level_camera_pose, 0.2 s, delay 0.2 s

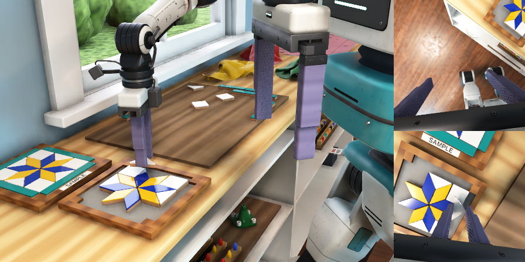R -126 430 882, 1 100 1, 20 -1 98, 29. L 109 234 559, 0 100 0, -22 0 97, 128. Base. Camera 485, -1 39 92, 100 2 0
R469608471501600501520499598029 L527558390500600500478500597128 B500500500

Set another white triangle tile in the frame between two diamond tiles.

R462608448500600500540500592023
